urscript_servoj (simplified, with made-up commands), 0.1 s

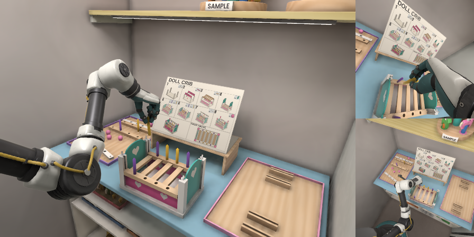R joints 30 36 102 7 -98 43, 507 -486 267, 7 -5 -100, 67 -74 8, 4, tips 14 37 124, 24 56 125, 7 55 125, -10 41 61, -22 40 55. Torso joints 351. Base. Camera -235 -639 601, 92 5 -40, 7 -100 3
servoj([0.5195, 0.6236, 1.7778, 0.1238, -1.7144, 0.7499])
rq_move(245)
set_thumb([0.014, 0.037, 0.124])
set_index([0.024, 0.056, 0.125])
set_middle([0.007, 0.055, 0.125])
set_ring([-0.010, 0.041, 0.061])
set_little([-0.022, 0.040, 0.055])
set_torso([0.351])
set_base([0.000, 0.000, 0.0000])

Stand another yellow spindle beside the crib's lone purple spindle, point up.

servoj([0.5238, 0.6207, 1.7685, 0.1214, -1.7113, 0.7452])
rq_move(255)
set_thumb([0.014, 0.041, 0.123])
set_index([0.023, 0.053, 0.125])
set_middle([0.007, 0.053, 0.124])
set_little([-0.021, 0.040, 0.055])
set_base([-0.017, 0.016, -0.0390])
